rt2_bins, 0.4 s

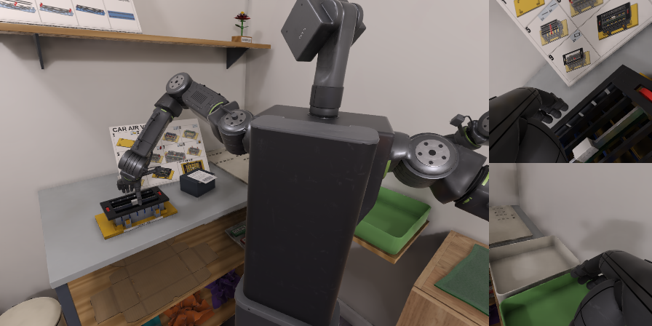R 324 -267 308, -11 51 -85, 98 18 -2, 81, tips 13 -10 103, 18 89 104, 3 90 105, -11 90 102, -24 88 86. L 58 622 85, 2 2 -100, -45 -89 -3, 81, tips 13 15 101, 18 -94 102, 3 -94 103, -10 -94 100, -23 -92 82. Base. Camera -514 -53 578, 85 35 -40, 40 -92 4

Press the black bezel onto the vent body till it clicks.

0 128 127 128 128 128 128 0 128 128 128 128 128 128 128 128 128 128 128 128 128 128 128 128 127 146 128 128 128 0 128 128 128 128 128 128 128 128 128 128 128 128 128 128 128 128 128 128
